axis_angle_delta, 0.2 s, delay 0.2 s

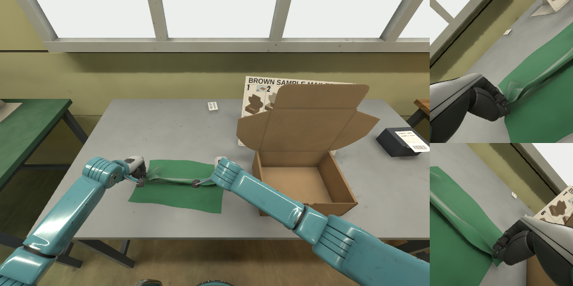R 482 -19 860, 0 -1 -100, 100 -2 0, 0, tips 13 38 124, 21 49 125, 4 49 125. L 484 273 860, -1 0 -100, -100 2 1, 0, tips 14 -38 125, 21 -52 126, 4 -52 126. Base. Head 0 48. Camera 116 0 1466, 67 0 -74, 0 -100 0

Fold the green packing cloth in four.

right position: 0.0 0.0 -0.1; gripper: 3.2; thumb: 0.1 -1.4 0.1; index: 0.0 2.1 0.0; middle: 0.0 2.1 0.0
left position: 0.0 0.0 0.0; gripper: 3.2; thumb: 0.1 1.4 0.0; index: 0.0 -1.8 -0.1; middle: 0.0 -1.8 0.0
base: 0.0 0.0 0.0
